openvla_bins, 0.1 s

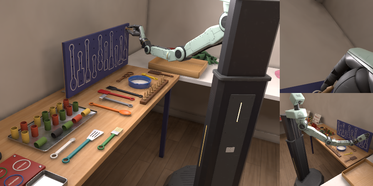R -84 -508 2084, -89 -28 37, 39 -88 28, 0, tips 19 42 148, 22 69 150, 8 54 76, -13 52 68. Base. Camera 744, 5 -91 -42

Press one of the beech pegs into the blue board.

128 128 128 128 128 128 23 128 125 128 127 130 128 128 128 131 128 127 131 128 128 128
